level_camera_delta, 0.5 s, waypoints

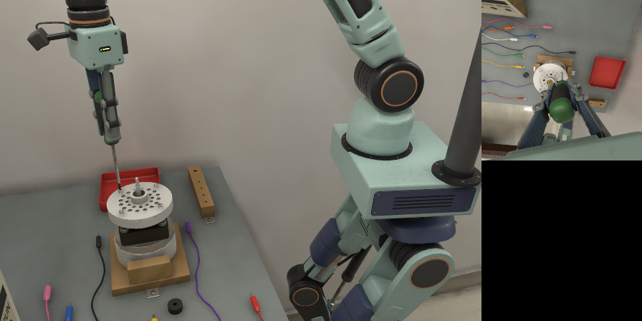R -240 344 707, 0 100 -1, -60 1 80, 26. Base. Camera 642, 0 51 86, 100 0 0

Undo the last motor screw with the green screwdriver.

R498500502500615499474 B501500500
